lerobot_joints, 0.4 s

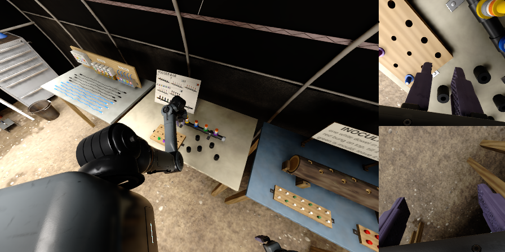R joints 7 -2 -10 92 -2 -99 12, 468 -163 925, 0 0 -100, 0 100 0, 94. L joints 20 2 78 98 -54 -114 -122, 272 600 985, 0 0 -100, 100 -9 0, 28. Torso joints 596. Base. Head 73 55. Camera 181 69 1719, 16 55 -82, 96 -29 0
{"right_j1.pos": 7.3, "right_j2.pos": -1.6, "right_j3.pos": -10.4, "right_j4.pos": 91.7, "right_j5.pos": -1.7, "right_j6.pos": -99.2, "right_j7.pos": 12.2, "right_grip.pos": 100, "left_j1.pos": 19.8, "left_j2.pos": 2.3, "left_j3.pos": 78.2, "left_j4.pos": 98.1, "left_j5.pos": -53.6, "left_j6.pos": -113.7, "left_j7.pos": -121.6, "left_grip.pos": 30, "t1.pos": 596.4, "forward.pos": 0.0, "left.pos": 0.0, "turn_left.pos": 0.0, "pan.pos": 73.4, "tilt.pos": 54.9}

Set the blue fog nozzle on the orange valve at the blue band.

{"right_j1.pos": 7.3, "right_j2.pos": -1.6, "right_j3.pos": -10.4, "right_j4.pos": 91.6, "right_j5.pos": -1.7, "right_j6.pos": -99.1, "right_j7.pos": 12.2, "right_grip.pos": 100, "left_j1.pos": 15.2, "left_j2.pos": -9.1, "left_j3.pos": 85.2, "left_j4.pos": 106.4, "left_j5.pos": -62.1, "left_j6.pos": -107.9, "left_j7.pos": -135.1, "left_grip.pos": 30, "t1.pos": 596.9, "forward.pos": -0.1, "left.pos": 0.1, "turn_left.pos": 0.0, "pan.pos": 73.4, "tilt.pos": 54.9}
